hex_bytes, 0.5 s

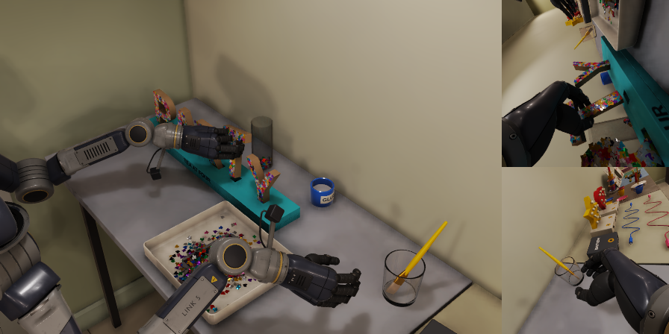R 159 807 756, 64 47 61, 68 4 -73, 32, tips 15 23 124, 21 71 125, 4 70 125, -12 71 122, -28 73 109. L -61 803 1172, 76 35 55, -63 18 76, 18, tips 15 -31 124, 24 -63 125, 6 -64 125, -10 -43 55, -22 -42 51. Base. Camera 926, -1 59 80, 100 2 0

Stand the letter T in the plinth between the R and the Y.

800800800800800800A9080080080080080080080080080080080080080080080085D83884D800800800F7B800800800800800800800800800800800800800800800800800800
